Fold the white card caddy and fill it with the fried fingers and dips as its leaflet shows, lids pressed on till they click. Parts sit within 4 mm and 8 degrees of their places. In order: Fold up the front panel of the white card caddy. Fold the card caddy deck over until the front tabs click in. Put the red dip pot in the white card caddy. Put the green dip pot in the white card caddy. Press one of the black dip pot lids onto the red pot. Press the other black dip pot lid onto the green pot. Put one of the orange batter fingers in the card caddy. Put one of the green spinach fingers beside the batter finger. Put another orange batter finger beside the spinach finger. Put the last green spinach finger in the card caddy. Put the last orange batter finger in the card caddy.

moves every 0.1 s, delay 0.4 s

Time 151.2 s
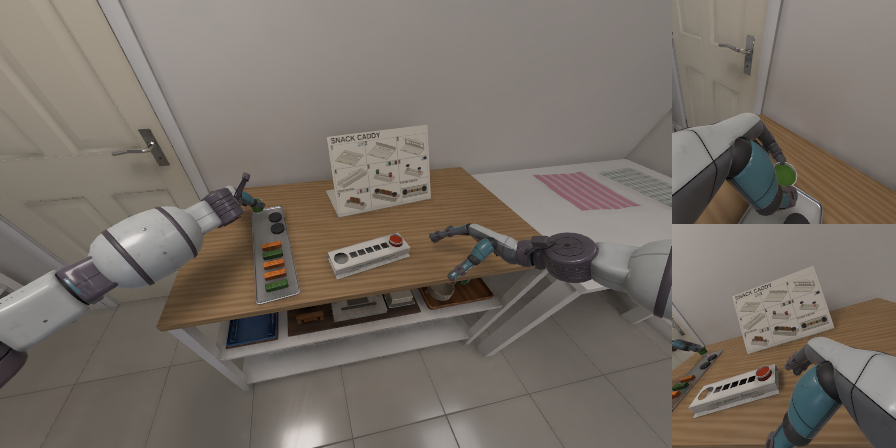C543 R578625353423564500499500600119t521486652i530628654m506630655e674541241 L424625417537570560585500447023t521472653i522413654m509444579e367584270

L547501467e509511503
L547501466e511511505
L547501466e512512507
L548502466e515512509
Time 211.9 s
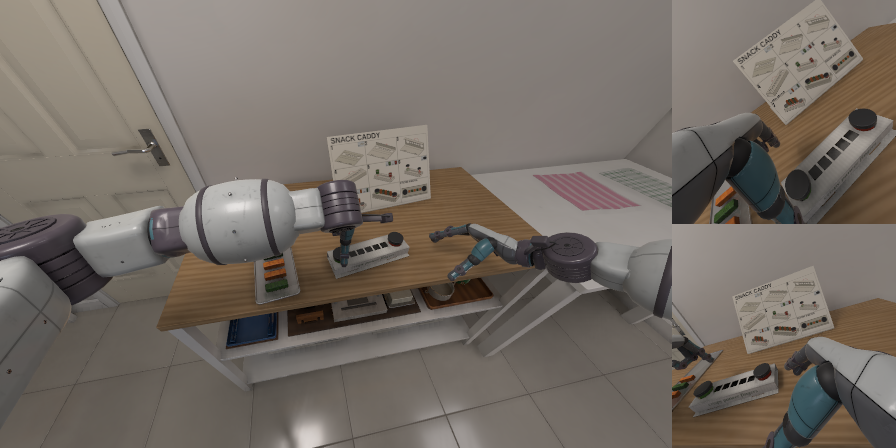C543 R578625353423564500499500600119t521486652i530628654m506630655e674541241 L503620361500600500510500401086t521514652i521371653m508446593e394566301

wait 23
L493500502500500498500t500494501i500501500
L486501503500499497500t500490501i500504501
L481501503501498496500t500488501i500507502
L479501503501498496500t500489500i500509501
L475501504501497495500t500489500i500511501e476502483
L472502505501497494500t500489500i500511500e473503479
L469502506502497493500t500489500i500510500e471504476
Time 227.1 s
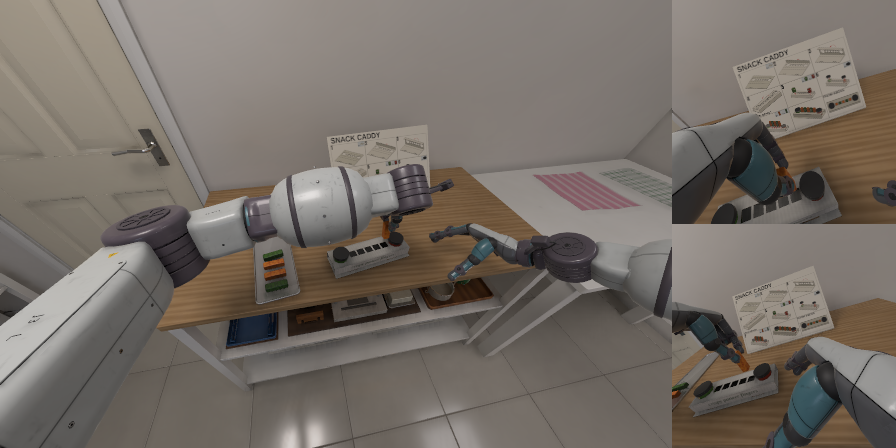C543 R578625353423564500499500600119t521486652i530628654m506630655e674541241 L539614374521597509539500408004t521459653i524423655m509445581e427571312

L499521500e500508498
L499516499e500505498
L499508500
L500503500
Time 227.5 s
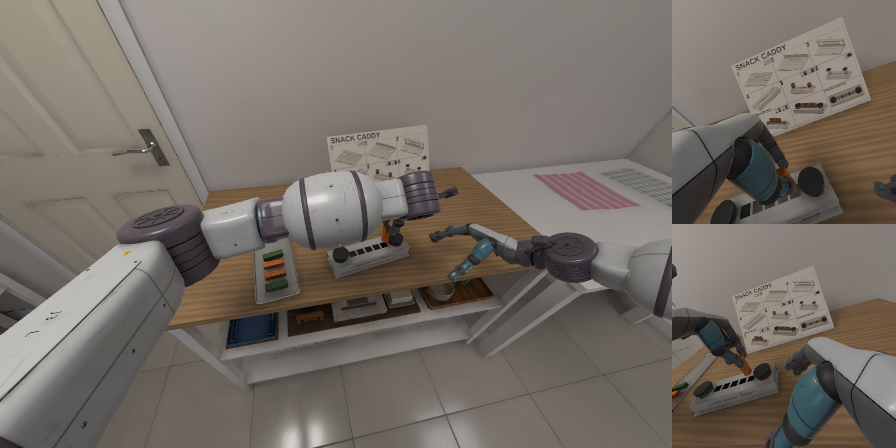C543 R578625353423564500499500600119t521486652i530628654m506630655e673541241 L540619374514599509541503409004t521459653i524423655m509445581e431571313

hold
hold
hold
hold
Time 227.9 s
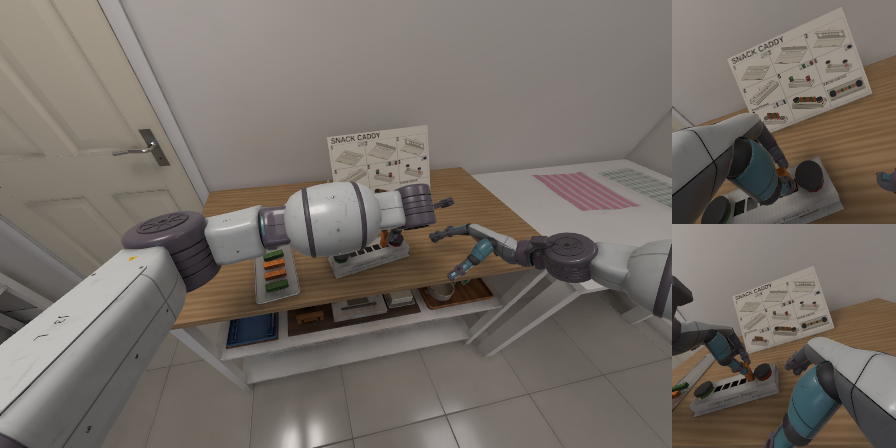C543 R578625353423564500499500600119t521486652i530628654m506630655e674541242 L540624374514599509541503409004t521459653i524423655m509445581e432574312

hold
hold
hold
hold
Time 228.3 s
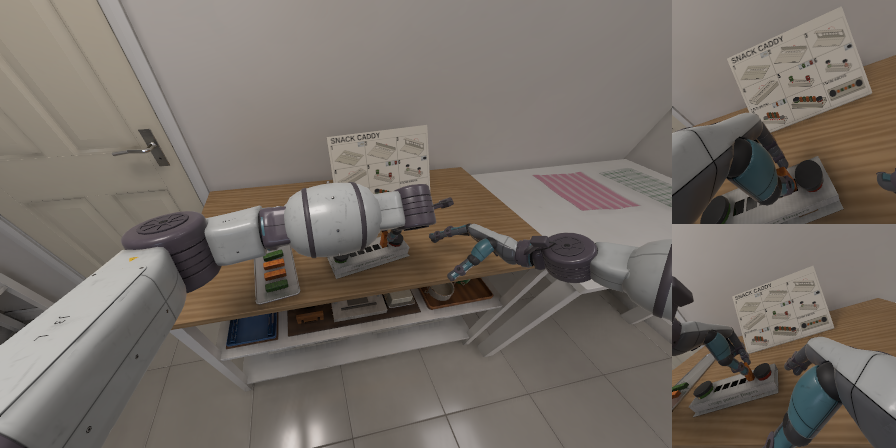C543 R578625353423564500499500600119t521486652i530628654m506630655e674541242 L540624374514599509541503409004t521459653i524423655m509445581e432574312

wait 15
L500511500
L500520500t501496499i500505499
L500518500t500499500i500502500
Lt500501500i500499500
hold
Lt500501500i500499500
Lt500501500i500499500
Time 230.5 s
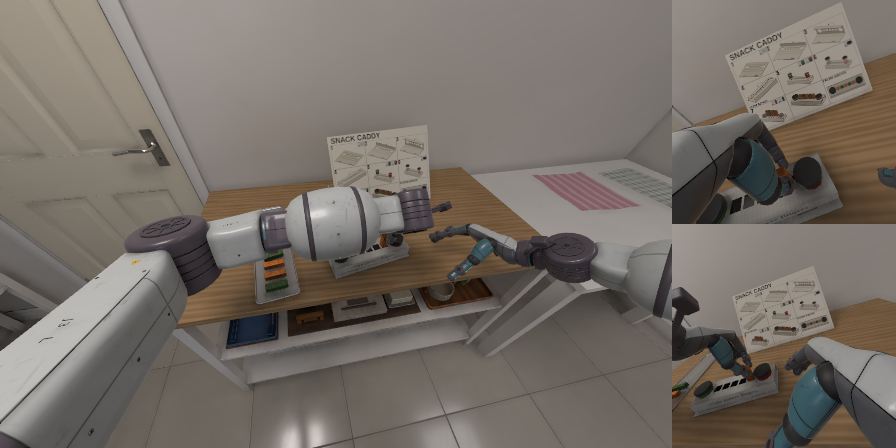C543 R578625353424564500499500600119t521486652i530628654m506630655e674541242 L540629374514599509541503409004t521459653i524423655m509445581e432576312

Lt500503500i500497500
Lt500508499i499494499m500500503
Lt500506500i499495500m500500506
Lt500504500i499498500m500500505
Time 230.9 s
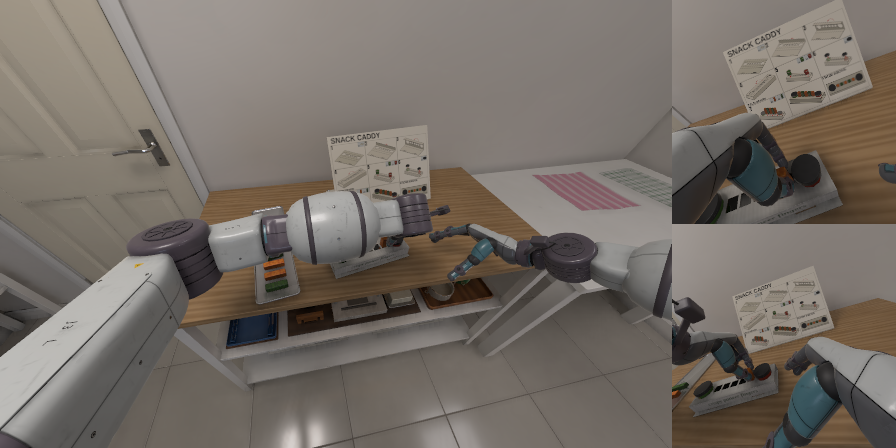C543 R578625353423564500499500600119t521486652i530628654m506630655e674541242 L540630374514599509541503409007t521461654i523422655m509445581e432577311

hold
Lm500500503
hold
Lm500500503
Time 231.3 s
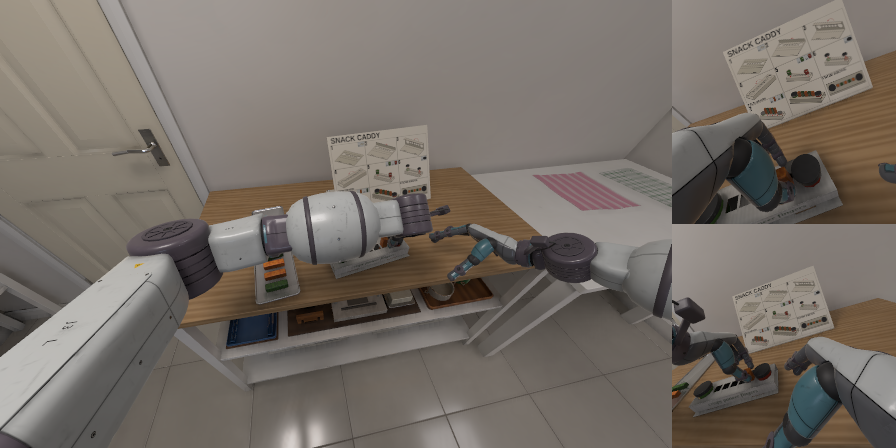C543 R578625353423564500499500600119t521486652i530628654m506630655e674541242 L540630374514599509541503409016t521467653i523416655m509446585e432577311

Lm500500503
hold
Lm500500503
hold
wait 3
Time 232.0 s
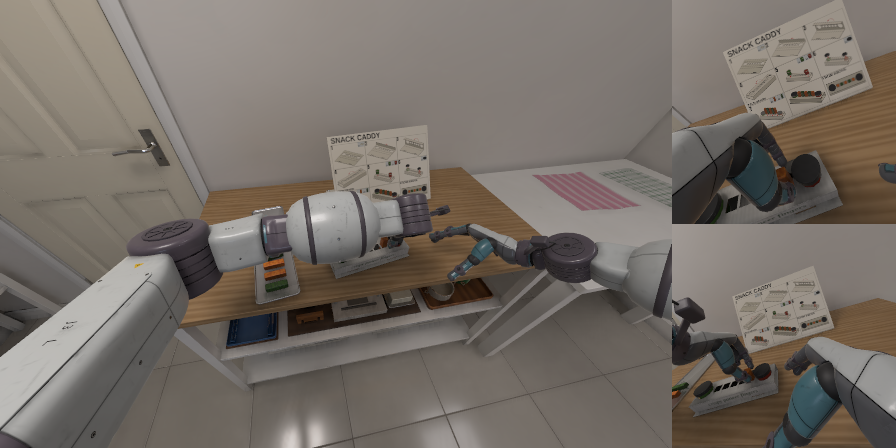C543 R578625353423564500499500600119t521486652i530628654m506630655e674541242 L540630374514599509541503409016t521467654i523417655m509446591e432577311

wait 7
L499487500e498491503
L495476499500500499500e492487503
L478475498502500495500e469492496
L458486495503501491500t500498500i500502500e445502485
L443495494503502489500e429509474
L439499494503502488500i500501500e426512466
